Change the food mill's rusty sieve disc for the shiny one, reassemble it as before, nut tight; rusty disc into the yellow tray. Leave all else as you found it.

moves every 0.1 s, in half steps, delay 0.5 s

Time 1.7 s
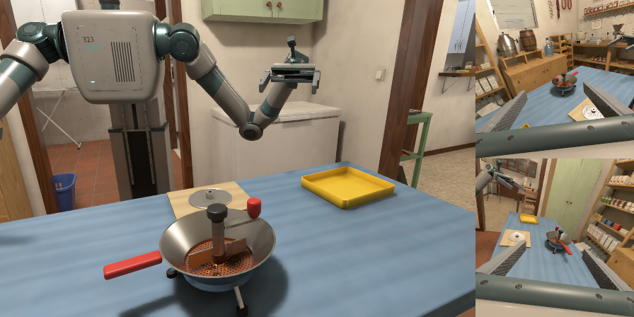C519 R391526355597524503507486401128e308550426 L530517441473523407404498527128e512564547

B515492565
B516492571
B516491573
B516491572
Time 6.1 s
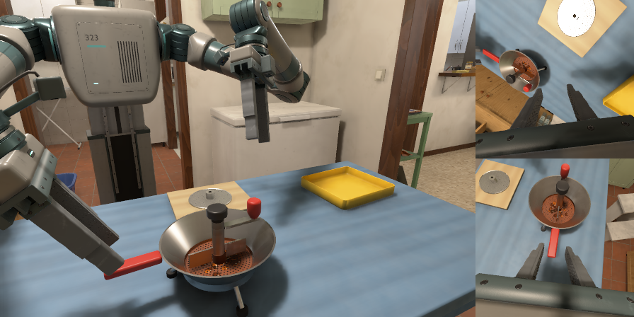C519 R455560329544587523547500412048e366521372 L507539388506592462548531582056e539516484

L455516397525566497500
L461514408521558498500
L465512421518550501500
L474510444513536501500
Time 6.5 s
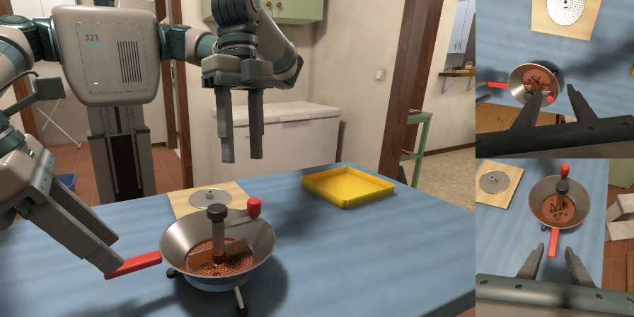C519 R455560328544587523547500412048e366521372 L498542368503598480581509558056e528503460

L483506469
hold
L499502501499502499500
L501502504
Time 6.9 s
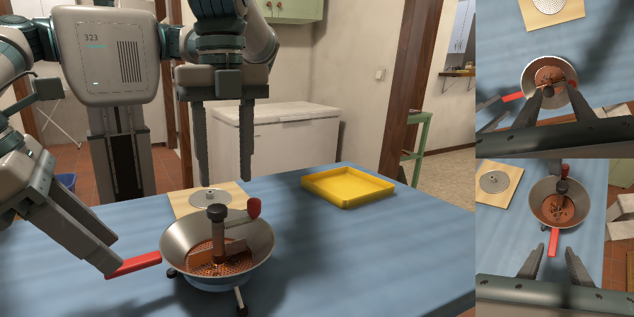C519 R455560328544587524547500412048e366521372 L491545351501600496597500526056e508493439

hold
hold
hold
R500496506 L500498506
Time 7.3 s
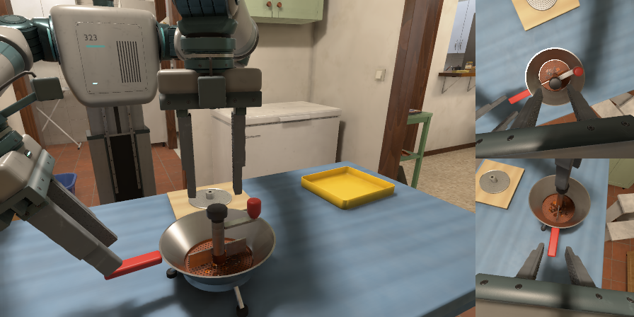C519 R454560328544587524547500412048e366521372 L488546345500600500599500514056e493488430

R500494506 L500496508
hold
hold
hold
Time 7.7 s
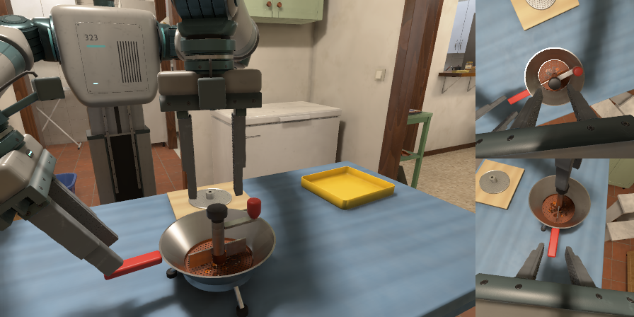C519 R454560328544587524547500412048e366521372 L488546345501600500599499513056e493488430

hold
R507516513500502500500 L499516510
R517532520500504500500 L499534516
R526548525 L500548517
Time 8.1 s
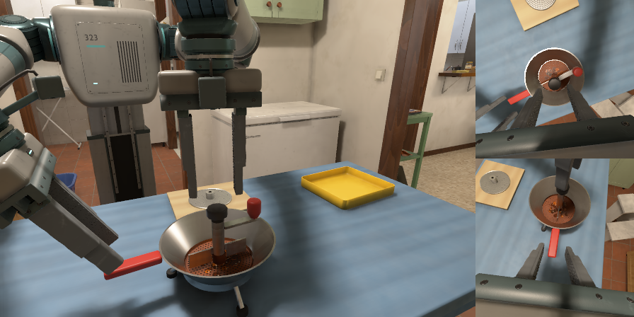C519 R455560329544587524547500412048e366521372 L489546346501600500599499513056e494488431

R527548521 L502548513
R523542517 L501540507
R516532513 L499534504
R510520510 L499520504
hold
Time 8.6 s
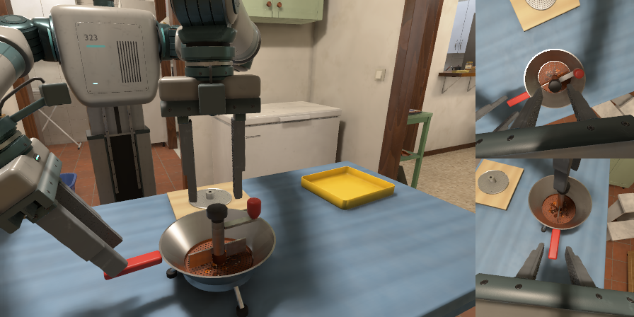C519 R456562330545586523546500411048e366523373 L488549347501600500599499514056e495490431

hold
R501500504500500500460 L500498503500500500460
R500498503500500500460 L500498503500500500460
R500498503500500500467 L499498504500500500462
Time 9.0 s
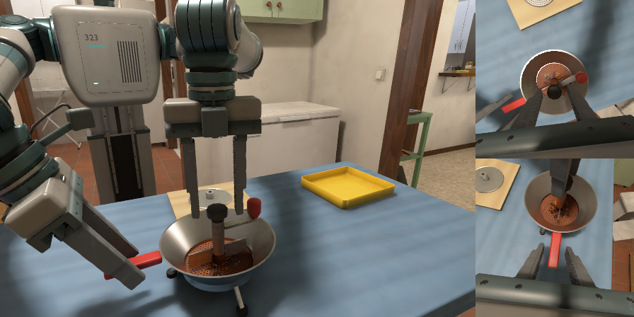C519 R460569332545587523545500411048e368526375 L489556347501600500599499514056e497494433

hold
L500498503499494501500
L500498503499454501500
L500498503500408500500
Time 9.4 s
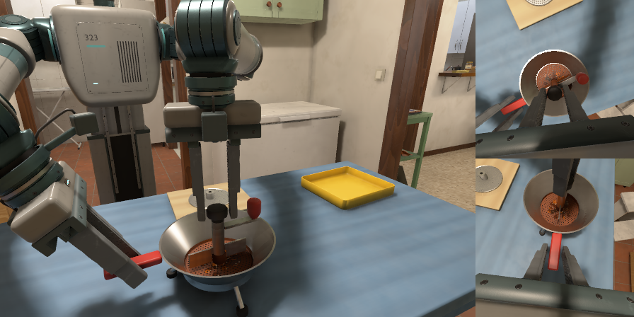C519 R460570333545587523545500411022e368527375 L488557347501600500599499513032e497495433

L500498503499370501500e486510492
L500498503499354501500
L500498503499350501500
L500498503499350501500
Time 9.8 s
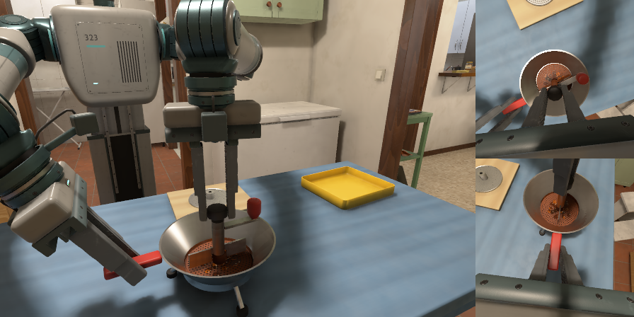C519 R460570333545587523545500411022e369527375 L488557347500600500599500515032e497495433

R499498504 L501498504499350501500e486514492
L501498504499348499500
L501498504499348499500
L501498504499348499500
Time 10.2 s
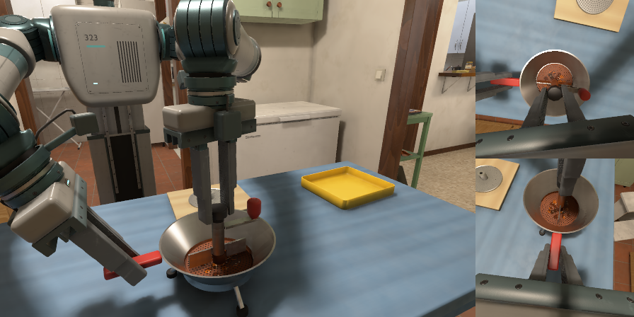C519 R460570333545587523545500411022e369527375 L488557347500600500568500573032e496496432

L500498506499350499500
L500498506499350499500
L500498506499348499500e484516496
L500498506499348499500
